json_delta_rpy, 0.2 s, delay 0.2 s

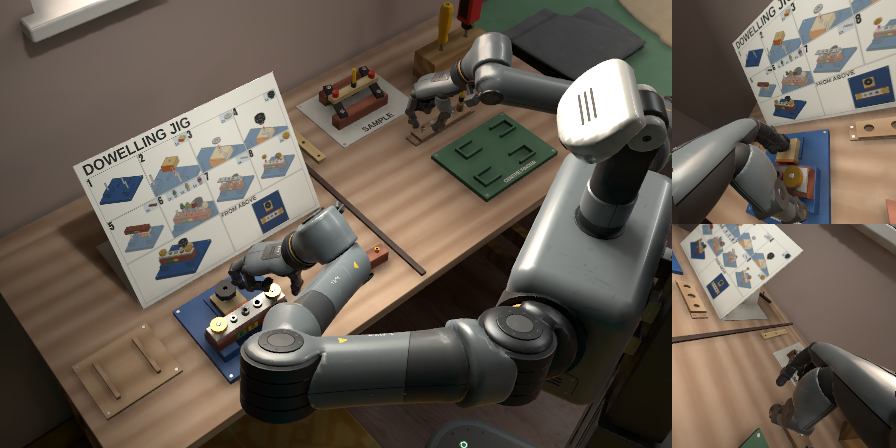R 442 -400 124, 0 0 -100, 100 6 0, 14, tips 17 25 123, 25 67 125, 6 44 75, -13 40 67. L 529 94 97, 1 0 -100, -97 -24 -1, 78, tips 17 -1 124, 28 -94 125, 6 -98 124, -13 -40 67. Base. Camera 55 770 1226, 29 -58 -76, -89 -46 1

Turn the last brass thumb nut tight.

{"left": {"position": {"x": 0.0, "y": 0.0, "z": -3.7}, "grip": 0.68, "thumb": {"thumb_x": 0.0, "thumb_y": -2.0, "thumb_z": 0.0}, "index": {"index_x": -0.1, "index_y": 2.3, "index_z": -0.1}, "middle": {"middle_x": 0.0, "middle_y": 3.1, "middle_z": 0.0}}}
